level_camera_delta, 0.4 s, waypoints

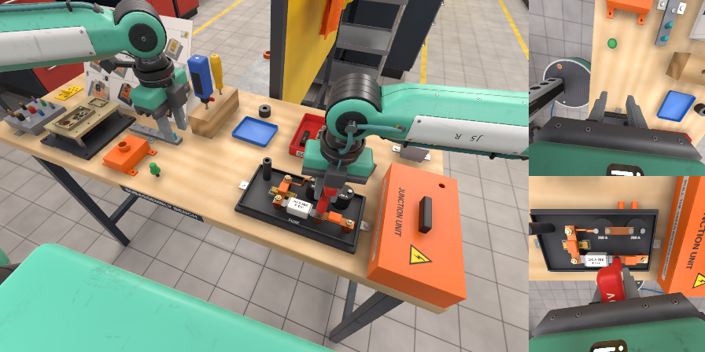R 125 423 303, 0 100 0, 98 0 -21, 21. L -197 373 441, 0 100 -1, 39 0 92, 34. Base. Camera 543, 0 77 64, 100 0 0

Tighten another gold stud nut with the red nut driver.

R499500501500611500479 L500500500 B500500500
